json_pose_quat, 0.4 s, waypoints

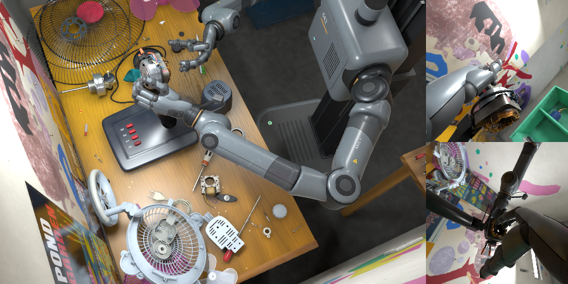R 584 -49 332, 98 9 15, -13 95 29, 96, tips 17 -10 123, 29 103 124, 6 103 124, -13 40 66. L 667 58 413, 22 -98 2, -94 -22 -26, 0, tips 67 -95 79, 27 -81 105, 6 -84 111, -16 -79 106. Base. Camera 676 656 1384, -12 -36 -93, -98 22 4
{"right": {"position": [0.584, -0.049, 0.332], "rotation": [0.744, 0.066, 0.649, 0.147], "gripper": 0.096, "thumb": [0.017, -0.010, 0.123], "index": [0.029, 0.103, 0.124], "middle": [0.006, 0.103, 0.124], "ring": [-0.013, 0.040, 0.066]}, "left": {"position": [0.667, 0.058, 0.413], "rotation": [0.368, 0.484, -0.507, 0.612], "gripper": 0.000, "thumb": [0.067, -0.095, 0.079], "index": [0.027, -0.081, 0.105], "middle": [0.006, -0.084, 0.111], "ring": [-0.016, -0.079, 0.106]}, "base": [0.000, 0.000, 0.000]}

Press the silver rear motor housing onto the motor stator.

{"right": {"position": [0.611, -0.090, 0.276], "rotation": [0.654, 0.166, 0.738, 0.008], "index": [0.028, 0.103, 0.124], "middle": [0.006, 0.104, 0.124]}, "left": {"position": [0.667, 0.058, 0.414], "index": [0.027, -0.080, 0.104], "ring": [-0.016, -0.078, 0.106]}}
